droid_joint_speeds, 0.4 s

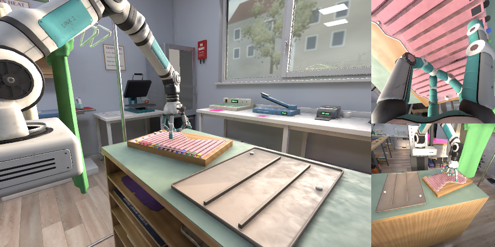R joints -22 41 88 -4 50 -90, 623 210 73, 2 -5 -100, -41 91 -5, 13, tips 0 -13 132, 97 -32 141, 9 12 133, -8 12 132, -97 -32 141. Torso joints 706. Base. Camera 108 -492 299, 62 75 -21, 77 -64 -2

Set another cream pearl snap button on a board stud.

[-0.41, 0.04, -0.09, -0.04, 0.08, 0.66, 1.00, 0.000, 0.000, 0.000, 0.000, 0.000, 0.000, 0.000, 0.000, 0.000, 0.000, 0.000, 0.000, 0.000, 0.000, 0.000, 0.000, 0.000, 0.000, 0.000]
